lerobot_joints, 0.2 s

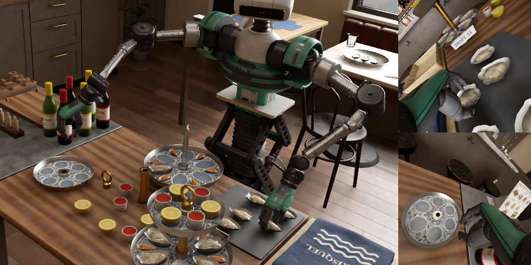R joints 91 44 -107 63 -117 52 -116, 659 -370 137, -1 0 -100, 87 -50 -1, 16, tips 15 31 124, 24 62 125, 7 62 125, -10 40 66, -21 39 60. L joints 67 80 -98 103 44 -29 51, 456 385 34, -1 0 -100, -100 1 1, 49, tips 15 -13 124, 24 -78 126, 7 -76 126, -10 -41 61, -22 -40 55. Torso joints 322. Base. Camera 1738 945 1061, -73 -50 -46, -60 79 9
{"right_j1.pos": 90.8, "right_j2.pos": 43.9, "right_j3.pos": -106.9, "right_j4.pos": 63.1, "right_j5.pos": -117.1, "right_j6.pos": 52.2, "right_j7.pos": -115.6, "right_grip.pos": 17, "right_thumb_x.pos": 14.8, "right_thumb_y.pos": 31.4, "right_thumb_z.pos": 124.4, "right_index_x.pos": 23.6, "right_index_y.pos": 62.4, "right_index_z.pos": 125.3, "right_middle_x.pos": 6.8, "right_middle_y.pos": 62.4, "right_middle_z.pos": 125.4, "right_ring_x.pos": -9.6, "right_ring_y.pos": 39.8, "right_ring_z.pos": 65.8, "right_little_x.pos": -21.1, "right_little_y.pos": 38.9, "right_little_z.pos": 59.7, "left_j1.pos": 67.2, "left_j2.pos": 80.2, "left_j3.pos": -98.0, "left_j4.pos": 103.4, "left_j5.pos": 44.0, "left_j6.pos": -29.2, "left_j7.pos": 51.1, "left_grip.pos": 51, "left_thumb_x.pos": 15.0, "left_thumb_y.pos": -12.7, "left_thumb_z.pos": 124.3, "left_index_x.pos": 23.7, "left_index_y.pos": -77.7, "left_index_z.pos": 125.6, "left_middle_x.pos": 6.6, "left_middle_y.pos": -76.1, "left_middle_z.pos": 125.6, "left_ring_x.pos": -9.7, "left_ring_y.pos": -40.9, "left_ring_z.pos": 60.9, "left_little_x.pos": -21.7, "left_little_y.pos": -40.4, "left_little_z.pos": 55.1, "t1.pos": 322.0, "forward.pos": 0.0, "left.pos": 0.0, "turn_left.pos": 0.0}

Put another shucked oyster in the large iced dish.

{"right_j1.pos": 90.8, "right_j2.pos": 43.9, "right_j3.pos": -106.9, "right_j4.pos": 63.2, "right_j5.pos": -117.1, "right_j6.pos": 52.2, "right_j7.pos": -115.6, "right_grip.pos": 17, "right_thumb_x.pos": 15.1, "right_thumb_y.pos": 31.4, "right_thumb_z.pos": 124.4, "right_index_x.pos": 24.5, "right_index_y.pos": 62.5, "right_index_z.pos": 125.2, "right_middle_x.pos": 6.8, "right_middle_y.pos": 62.1, "right_middle_z.pos": 125.4, "right_ring_x.pos": -9.7, "right_ring_y.pos": 40.0, "right_ring_z.pos": 65.5, "right_little_x.pos": -21.3, "right_little_y.pos": 39.4, "right_little_z.pos": 59.3, "left_j1.pos": 69.1, "left_j2.pos": 82.0, "left_j3.pos": -96.9, "left_j4.pos": 106.0, "left_j5.pos": 48.4, "left_j6.pos": -30.8, "left_j7.pos": 45.6, "left_grip.pos": 36, "left_thumb_x.pos": 15.7, "left_thumb_y.pos": -17.9, "left_thumb_z.pos": 123.6, "left_index_x.pos": 23.2, "left_index_y.pos": -74.9, "left_index_z.pos": 124.6, "left_middle_x.pos": 6.5, "left_middle_y.pos": -73.7, "left_middle_z.pos": 125.2, "left_ring_x.pos": -9.8, "left_ring_y.pos": -41.2, "left_ring_z.pos": 60.8, "left_little_x.pos": -21.4, "left_little_y.pos": -39.8, "left_little_z.pos": 55.5, "t1.pos": 322.0, "forward.pos": 0.0, "left.pos": -0.1, "turn_left.pos": 0.0}
